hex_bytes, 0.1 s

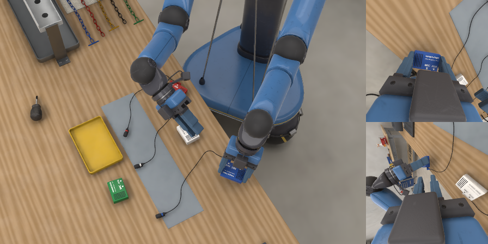R 22 1378 781, 64 53 -56, -51 84 21, 20. L 131 1447 682, -22 96 -16, -93 -16 35, 64. Camera 1498, -1 86 51, 100 1 0

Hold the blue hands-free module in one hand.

7F87E8839800800800CA87DC8097F78137DE7166B7
